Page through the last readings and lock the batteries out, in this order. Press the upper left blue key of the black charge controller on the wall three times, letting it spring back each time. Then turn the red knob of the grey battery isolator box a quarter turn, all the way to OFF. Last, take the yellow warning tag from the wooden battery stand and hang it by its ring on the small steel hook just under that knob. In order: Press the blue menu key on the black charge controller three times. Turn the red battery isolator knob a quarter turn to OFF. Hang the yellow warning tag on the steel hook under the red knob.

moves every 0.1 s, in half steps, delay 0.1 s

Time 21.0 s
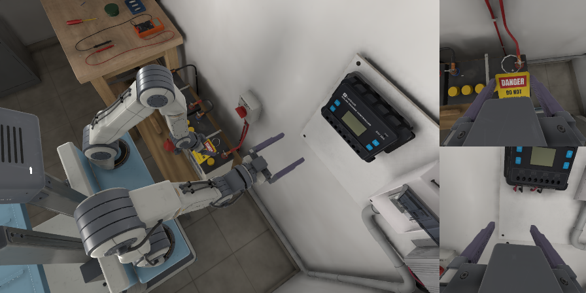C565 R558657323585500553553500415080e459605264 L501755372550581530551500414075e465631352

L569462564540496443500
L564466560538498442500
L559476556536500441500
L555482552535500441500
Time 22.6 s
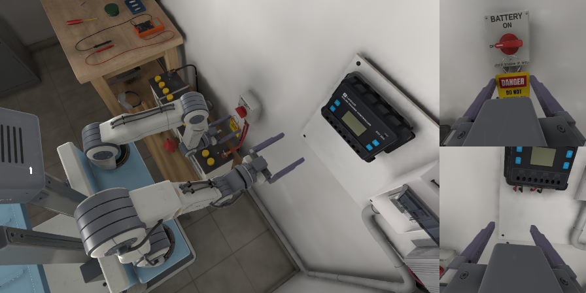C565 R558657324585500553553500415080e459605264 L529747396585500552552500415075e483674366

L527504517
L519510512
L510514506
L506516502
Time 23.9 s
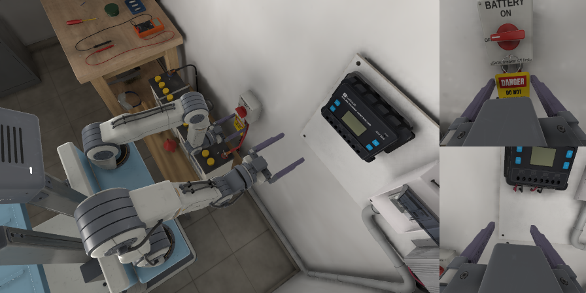C565 R558657324585500553553500415080e459605264 L533750399585500552552500415080e483676367

hold
L497500497
L490498494
L481498488
L471494482
L460490475
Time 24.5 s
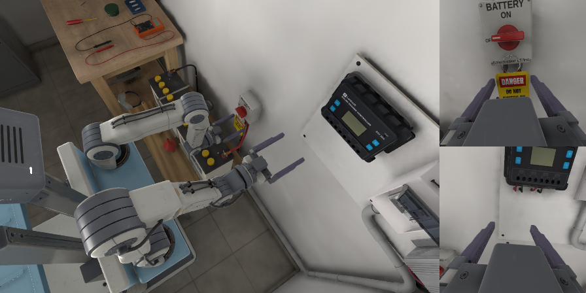C565 R558657324585500553553500415080e459605264 L531749398585500552552500415080e483676367

L446484468
L444482467
L455484471
L473490483
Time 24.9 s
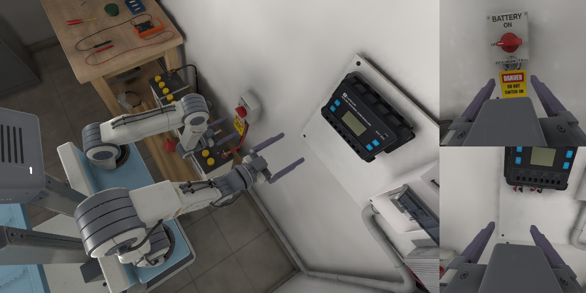C565 R558657324585500553553500415080e459605264 L521747392585500552552500415080e484675364

hold
L496498499
hold
hold
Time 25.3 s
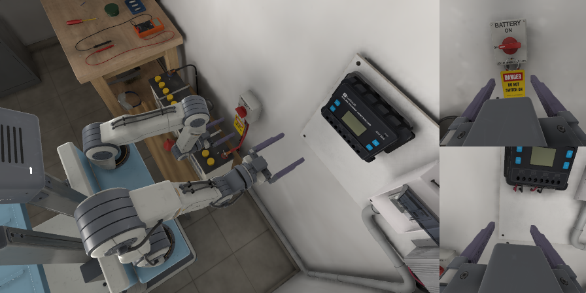C565 R558657324585500553553500415080e459605264 L519746391585500552552500415080e484675363

hold
hold
hold
hold
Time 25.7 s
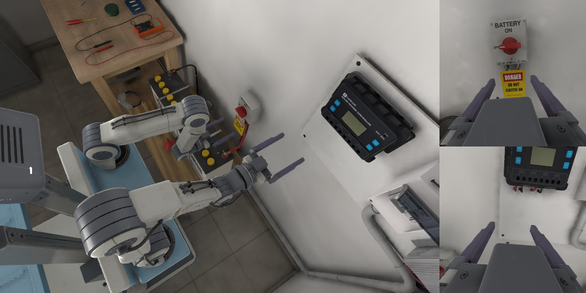C565 R558657324585500553553500415080e459605264 L519746391585500552552500415080e484675363

hold
hold
hold
hold
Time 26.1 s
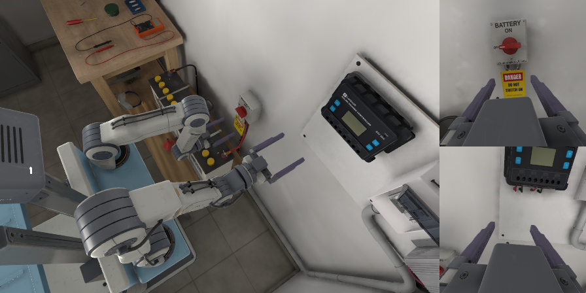C565 R558657324585500553553500415080e459605264 L519746391585500552552500415080e484675363

done
